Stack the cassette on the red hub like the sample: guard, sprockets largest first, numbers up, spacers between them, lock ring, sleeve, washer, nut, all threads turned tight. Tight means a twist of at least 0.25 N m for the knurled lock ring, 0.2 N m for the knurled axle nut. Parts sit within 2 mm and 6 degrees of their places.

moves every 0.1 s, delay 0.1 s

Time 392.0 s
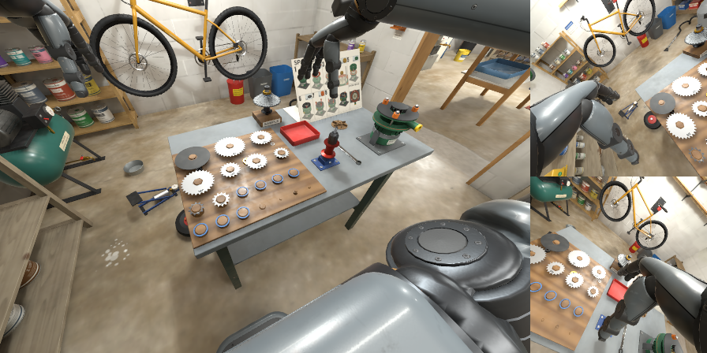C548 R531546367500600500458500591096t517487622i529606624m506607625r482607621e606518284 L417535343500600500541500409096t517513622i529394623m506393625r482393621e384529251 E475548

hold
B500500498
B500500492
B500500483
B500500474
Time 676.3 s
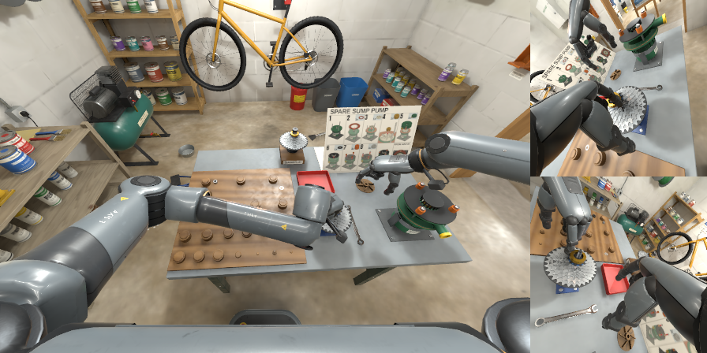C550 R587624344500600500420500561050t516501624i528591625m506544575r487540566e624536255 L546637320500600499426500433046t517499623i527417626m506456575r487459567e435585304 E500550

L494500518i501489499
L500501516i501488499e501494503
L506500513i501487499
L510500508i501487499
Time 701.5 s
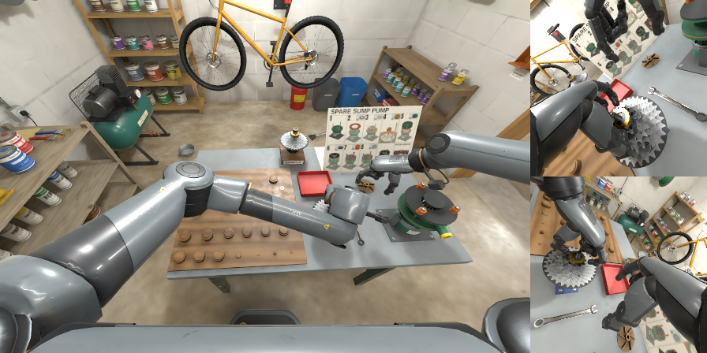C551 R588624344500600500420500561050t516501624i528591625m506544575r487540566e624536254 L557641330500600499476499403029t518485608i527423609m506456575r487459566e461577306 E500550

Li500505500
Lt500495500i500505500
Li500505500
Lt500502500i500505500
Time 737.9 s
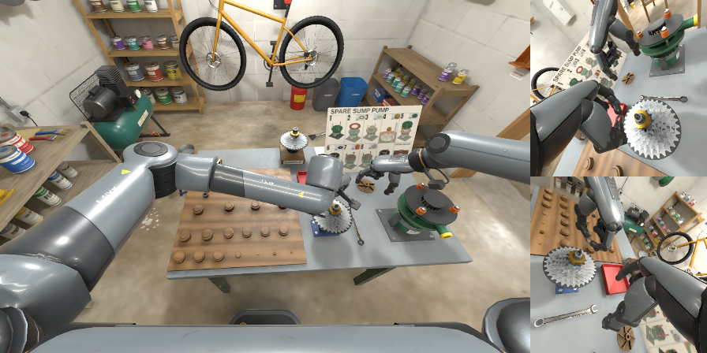C551 R587624344500600500420500561050t516501624i528591625m506544575r487540566e623536254 L556630331500600500428500430005t517470607i525442609m506456565r487458558e447569311 E500550

L509510493
hold
L500501500
hold
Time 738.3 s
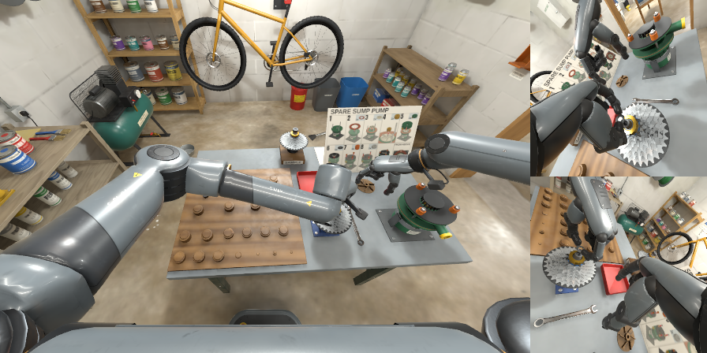C551 R587625344500600500420500561050t516501624i528591625m506544575r487540566e624536254 L559633329500600500427500432005t517470607i525442609m506456565r487458558e450570310 E500550

hold
L499501500
L499503500
L500504501
L500504501
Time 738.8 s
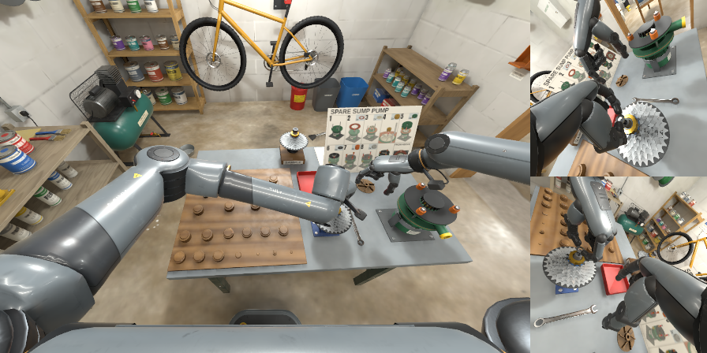C551 R587625344500600500420500561050t516501624i528591625m506544575r487540566e624536254 L558634330500600500427500432005t517470607i525442609m506456565r487458558e450571310 E500550

L500504500
hold
L500501500
L499501500
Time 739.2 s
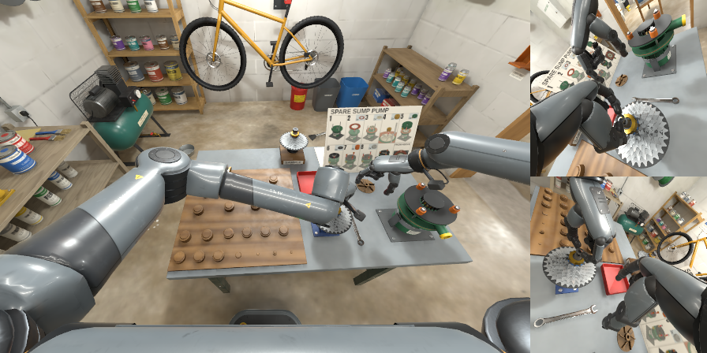C551 R587625344500600500420500561050t516501624i528591625m506544575r487540566e624536254 L559635330500600500427500432005t517470607i525442609m506456565r487458558e450572310 E500550

hold
L500501500
hold
L500501499
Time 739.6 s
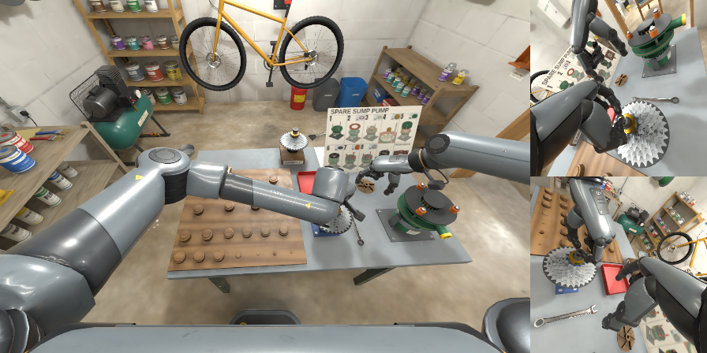C551 R587625344500600500420500561050t516501624i528591625m506544575r487540566e624536255 L559635330500600500427500432005t517470608i525442609m506456565r487458558e450572310 E500550

hold
L500501500
L500502500
L500503500
